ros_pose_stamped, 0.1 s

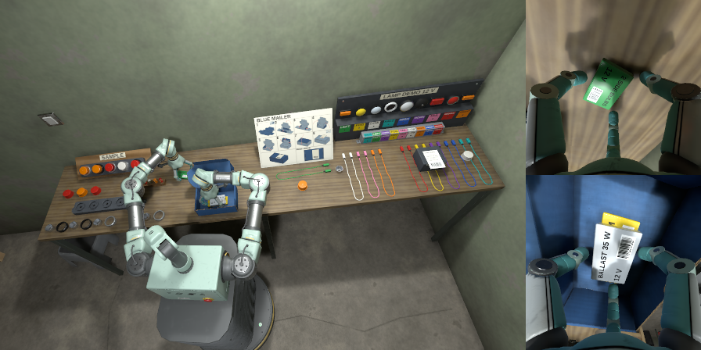R 447 10 883, 0 -1 -100, -99 15 0, 77, tips 0 -48 147, 42 24 146, -38 22 146. L 646 235 873, 0 0 -100, 61 79 0, 85, tips 0 50 146, 44 -25 147, -44 -25 147. Base. Camera -275 -429 2238, 54 11 -83, 5 -99 -10
right_pose: {position: {x: 0.4466, y: 0.0101, z: 0.8826}, orientation: {x: 0.650, y: -0.760, z: 0.003, w: 0.001}}
right_gripper: {position: 0.0771}
right_thumb: {thumb_x: 0.0000, thumb_y: -0.0478, thumb_z: 0.1466}
right_index: {index_x: 0.0417, index_y: 0.0238, index_z: 0.1464}
right_middle: {middle_x: -0.0381, middle_y: 0.0217, middle_z: 0.1462}
left_pose: {position: {x: 0.6464, y: 0.2347, z: 0.8728}, orientation: {x: 0.324, y: 0.946, z: 0.000, w: 0.001}}
left_gripper: {position: 0.0846}
left_thumb: {thumb_x: 0.0000, thumb_y: 0.0505, thumb_z: 0.1463}
left_index: {index_x: 0.0437, index_y: -0.0251, index_z: 0.1466}
left_middle: {middle_x: -0.0436, middle_y: -0.0248, middle_z: 0.1469}
base: {forward: 0.0000, left: 0.0000, turn_left: 0.000}

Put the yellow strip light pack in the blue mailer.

right_pose: {position: {x: 0.4471, y: 0.0101, z: 0.8824}, orientation: {x: 0.651, y: -0.759, z: 0.003, w: 0.002}}
right_gripper: {position: 0.0846}
right_thumb: {thumb_x: 0.0000, thumb_y: -0.0510, thumb_z: 0.1465}
right_index: {index_x: 0.0441, index_y: 0.0251, index_z: 0.1464}
right_middle: {middle_x: -0.0427, middle_y: 0.0246, middle_z: 0.1466}
left_pose: {position: {x: 0.6460, y: 0.2345, z: 0.8649}, orientation: {x: 0.324, y: 0.946, z: 0.000, w: 0.001}}
left_gripper: {position: 0.0755}
left_thumb: {thumb_x: 0.0000, thumb_y: 0.0469, thumb_z: 0.1463}
left_index: {index_x: 0.0397, index_y: -0.0229, index_z: 0.1461}
left_middle: {middle_x: -0.0395, middle_y: -0.0233, middle_z: 0.1464}
base: {forward: 0.0000, left: 0.0001, turn_left: 0.000}
